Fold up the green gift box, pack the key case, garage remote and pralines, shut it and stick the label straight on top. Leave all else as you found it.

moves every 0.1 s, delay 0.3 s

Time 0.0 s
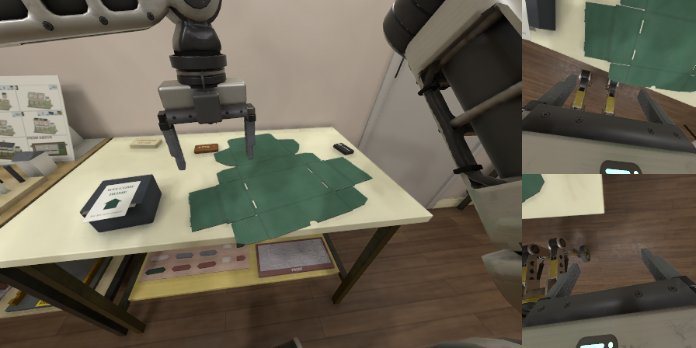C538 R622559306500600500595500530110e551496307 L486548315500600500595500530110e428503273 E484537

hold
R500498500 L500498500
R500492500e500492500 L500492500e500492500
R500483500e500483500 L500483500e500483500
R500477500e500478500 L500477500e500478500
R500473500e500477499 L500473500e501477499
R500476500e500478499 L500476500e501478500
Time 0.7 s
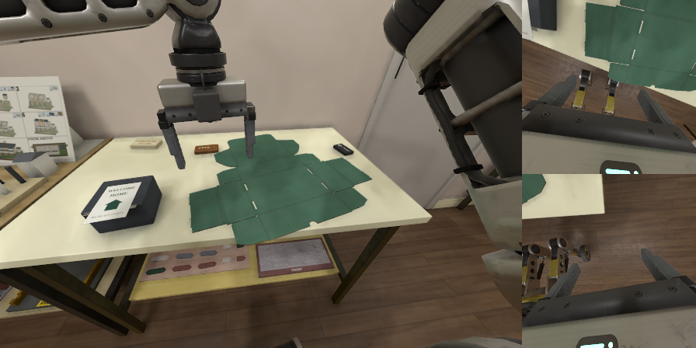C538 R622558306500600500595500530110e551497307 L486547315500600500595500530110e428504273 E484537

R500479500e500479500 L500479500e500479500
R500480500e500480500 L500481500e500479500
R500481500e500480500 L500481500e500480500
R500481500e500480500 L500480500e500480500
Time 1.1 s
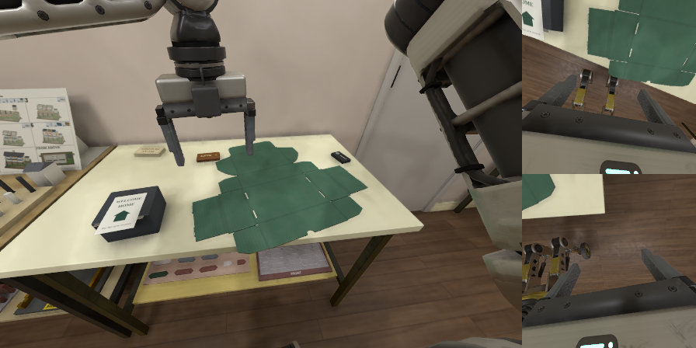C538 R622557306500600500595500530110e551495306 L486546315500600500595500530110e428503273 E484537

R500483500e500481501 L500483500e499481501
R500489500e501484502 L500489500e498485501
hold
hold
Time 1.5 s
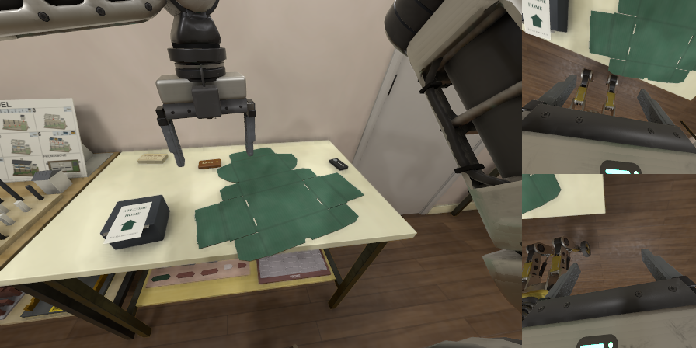C538 R622558306500600500595500530110e551496306 L486547315500600500595500530110e428504273 E484537

hold
hold
hold
hold
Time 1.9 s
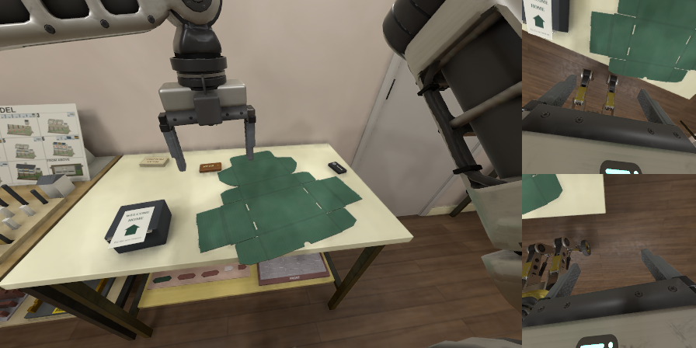C538 R622559306500600500595500530110e551496307 L486548315500600500595500531110e427504273 E484537

R503499500499499498500
R509499500498498496500
R515498500496496493500
R521496501495495489500e499514508
R528494502493493485500e498520511
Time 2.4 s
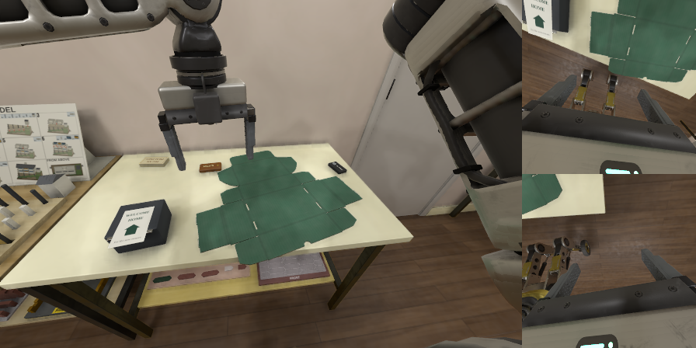C538 R624559306503600499595498532110e551496307 L486548315500600500595500530110e428504273 E484537

R533491503491491483500e499523512
R537487505488488481500e499526513
R540482508486486478500e499530513
R541478513483484476500e499534513
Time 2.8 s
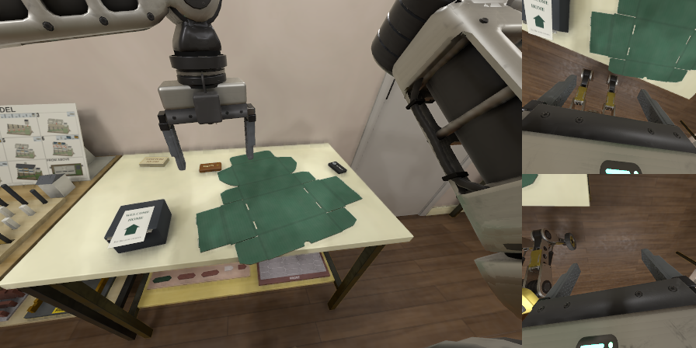C538 R634556306520598492590485540110e551504311 L486548315500600500595500530110e428503273 E484537

R541474519480482475500e499538512
R539470526478480473500e501543511
R534467535475478472500e502545509
R528465545472477472500e503547506
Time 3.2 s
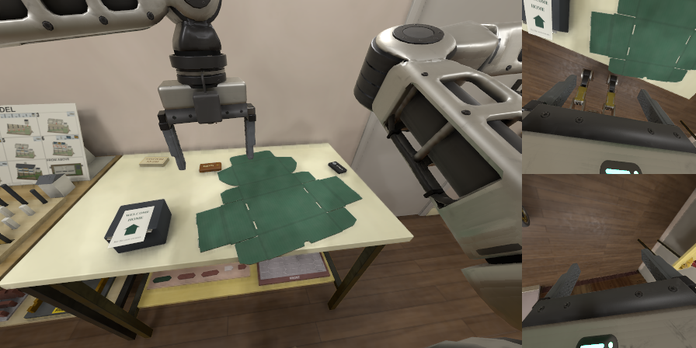C538 R651548311554582479571470564110e551518317 L486548315500600500595500530110e428504273 E484537

R521465557471475471500e505548503
R511466571472473469500e505551499
R498465587474469466500e507551496
R480466602477465464500e510550492
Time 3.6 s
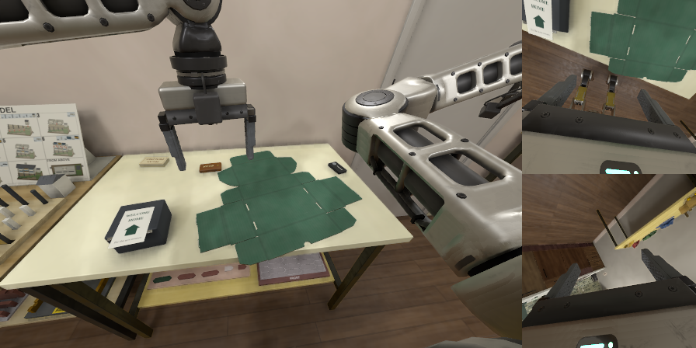C538 R664534328588543479533478592110e552538319 L486548315500600500595500531110e428504273 E484537

R459476610480462463500e511550488
R444490607480462463500e517548485
R443504592479465462500e527544482
R454514569478471461500e540538479
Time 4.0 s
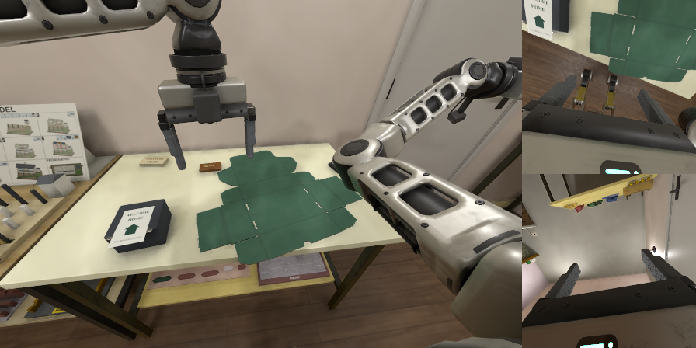C538 R657519373596486526477515596110e556559316 L486548315500600500595500530110e428503273 E484537

R469521548477476461500e549529477
R480527533477480463500e551520476
R485534523477482467500e550513475
R487542517477483470500e547507475
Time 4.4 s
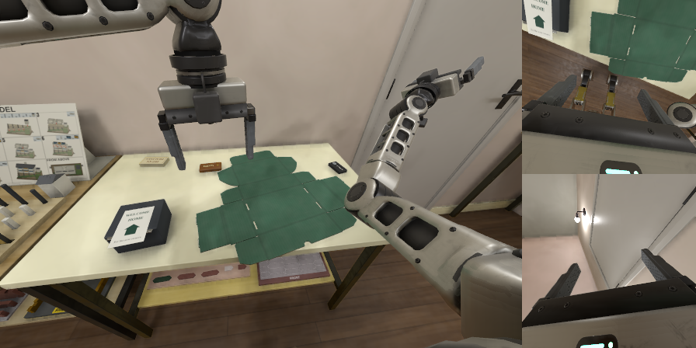C538 R637523402562459567461557572110e572575308 L486548315500600500595500530110e428503273 E484537

R491549511476484474500
R495551504477485478500
R498551498478487481500e533496479
R500548494480489484500e529494481
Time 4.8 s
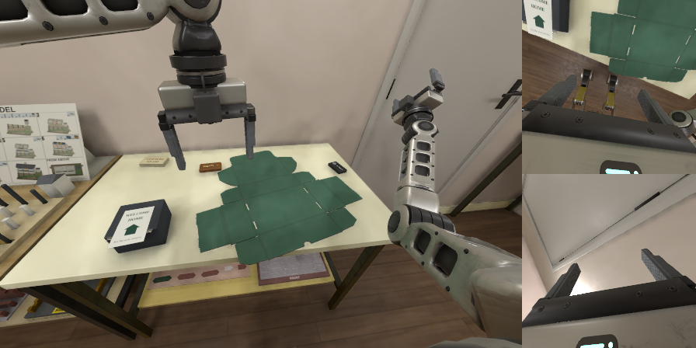C538 R630542412518469593486593533110e591579298 L486548315500600500595500530110e427503273 E484537

R503542492482491487500e523493484
R503535491485493490500e518494488
R504527492488495492500e514494491
R503518494492496495500
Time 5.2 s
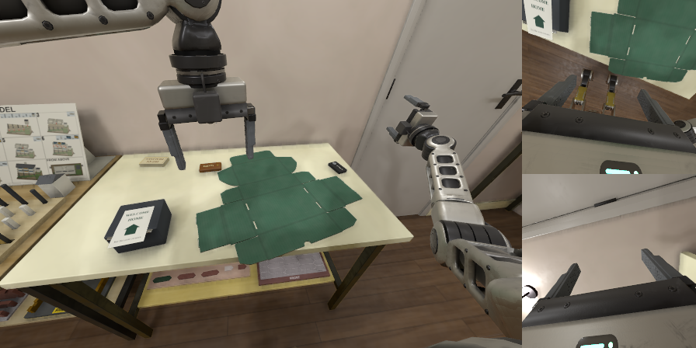C538 R630561411499494600505600507110e603577290 L486548315500600500595500530110e427504273 E484537

R502510496496498497500
R501504498498499499500
hold
hold
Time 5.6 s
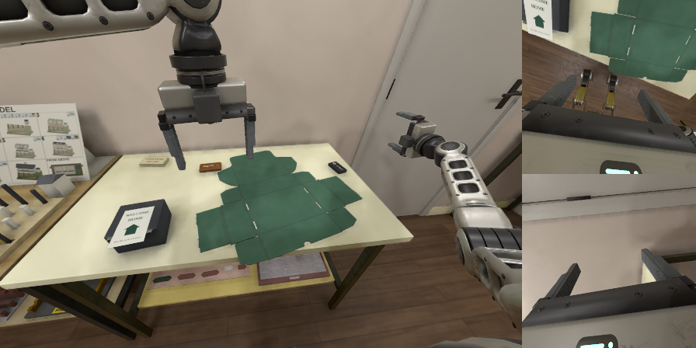C538 R631572408492509599516598492110e607576288 L486548315500600500595500530110e428504273 E484537

hold
R498499501
R494498502500499500500
R486496505500497500500
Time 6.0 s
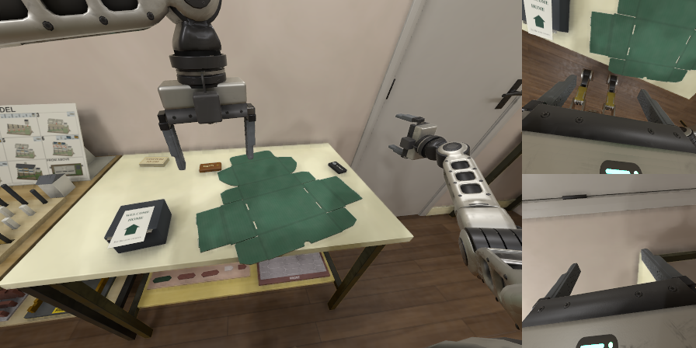C538 R632572407491511599517598491110e607576288 L486548315500600500595500530110e428503273 E484537

R477494507500494499500
R468492509499491498500
R459490510499489498500e498493508
R450488510499487497500e498492509
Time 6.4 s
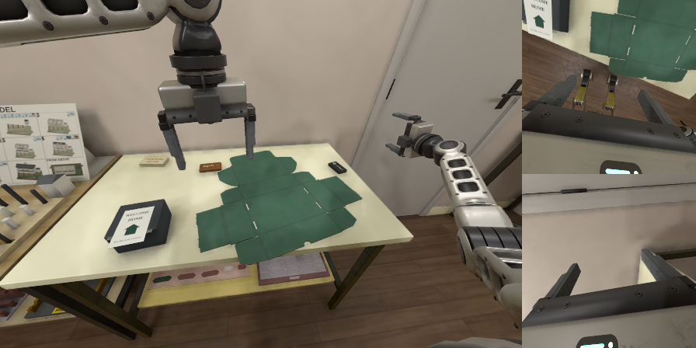C538 R626570409487511599517598492110e606575289 L486548315500600500595500530110e428503273 E484537

R443486509499485496500e496492511
R436485507498483495500e494491514
R430485504497481494500e493489515
R426485499497479493500e492487515
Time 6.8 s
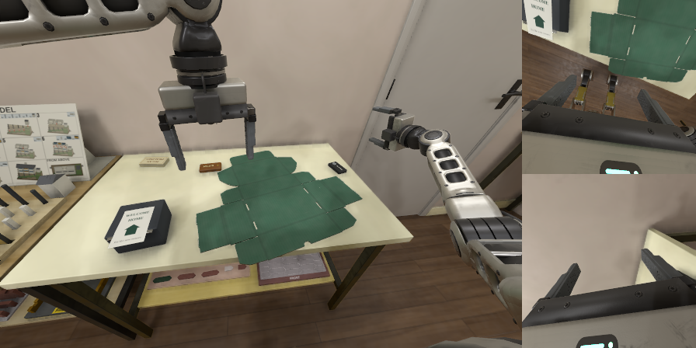C538 R601565413466514593524597494110e605572293 L486548315500600500595500530110e428504273 E484537

R424486494497479492500e492487515
R424488489496478490500e492484515
R425491483495478488500e492482515
R428494477495478486500e493480514
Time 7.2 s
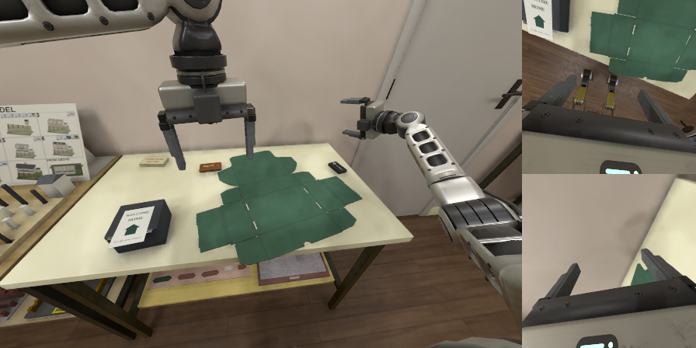C538 R574559413445522581535594499110e601567299 L486548315500600500595500530110e428504273 E484537

R433498472495478485500e492480514
R440502468494479484500e492479513
R448506465493480482500e493476512
R457509463493482481500e494475511
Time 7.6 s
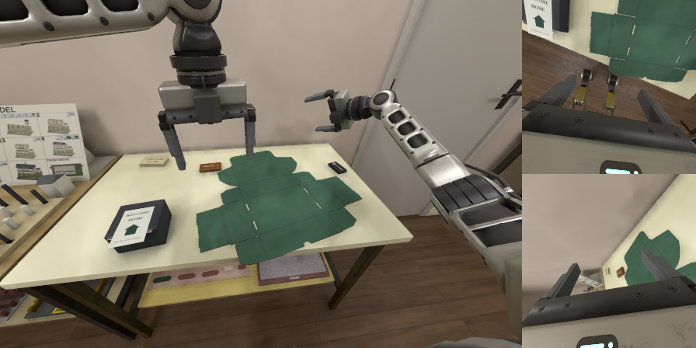C538 R539557401428542554555583508110e598559305 L486548315500600500595500530110e428504273 E484537

R467512463494483480500e494477509
R476515463493485479500e494478507
R485517465493487479500e495477506
R494517467493488479500e496474505
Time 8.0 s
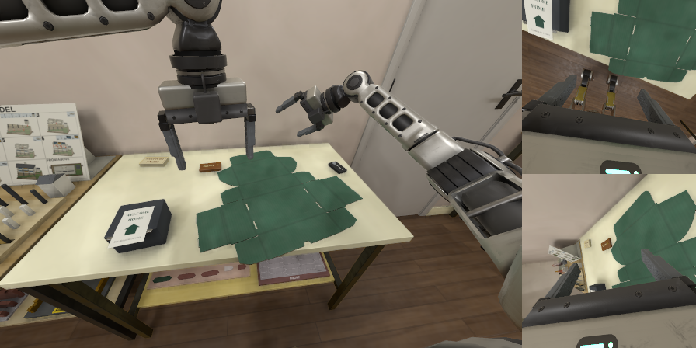C538 R524560387431564533571568516110e595549310 L486548315500600500595500530110e428503273 E484537

R502516469493490478500e497475503
R508514471494492479500e497478502 Le500499500
R513514475494494480500e497481501
R517512478494495481500e498482500
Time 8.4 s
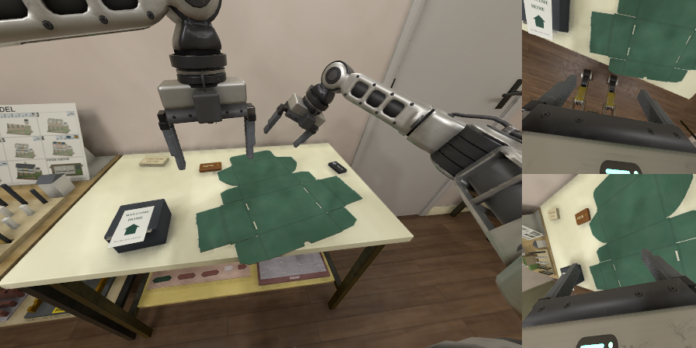C538 R520567372451586516586544525110e593539312 L486547315500600500595500530110e428503273 E484537

R518509481495496483500e498482500
R518507483496498484500e499483499
R518506485496499486500e499487499
R517504488496499488500e500489498
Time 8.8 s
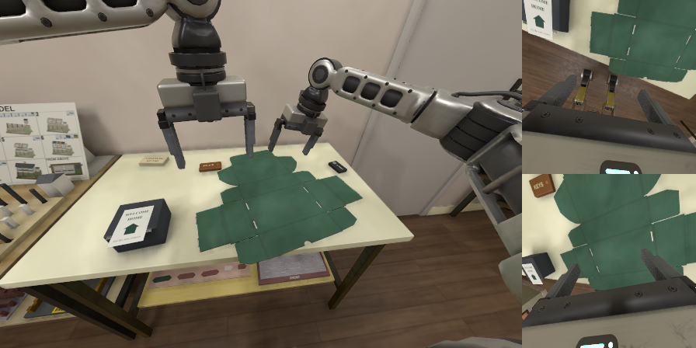C538 R527572363477597506593521529110e593530312 L486547315500600500595500530110e428503273 E484537

R515502491497499490500e500491498
R512501493498499493500e500493499
R508501495499500495500e500494499
R504501498499500497500
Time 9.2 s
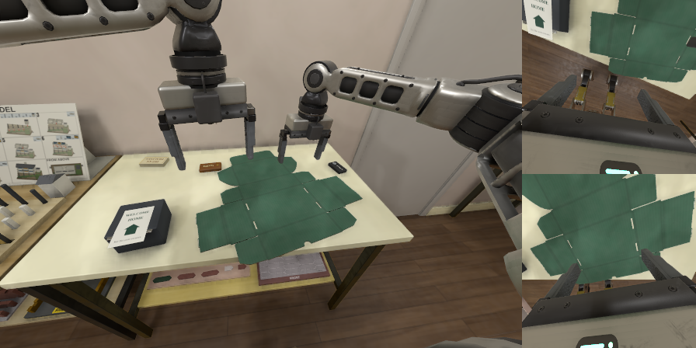C538 R535574357497600501595503530110e593525311 L486547315500600500595500530110e428503273 E484537

R501500499
hold
hold
hold
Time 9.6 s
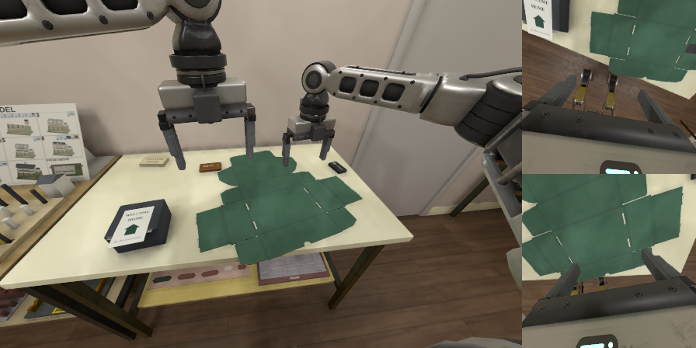C538 R537575356500600500595500530110e593524311 L486548315500600500595500530110e428503273 E484537

E510505
E534516
E564530
E584539
E584539
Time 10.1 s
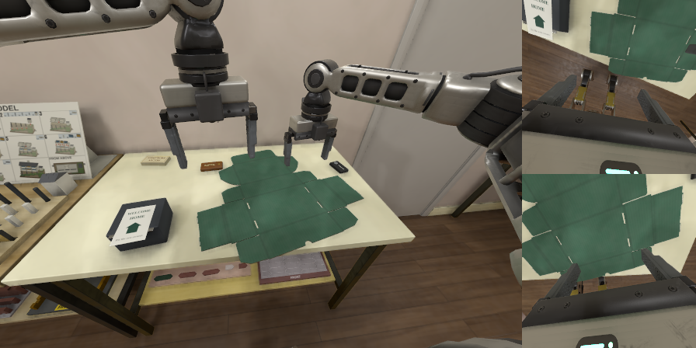C539 R542574355500600500596500526110e596523307 L490547315500600500596500526110e430503276 E486538

E562529
hold
hold
hold
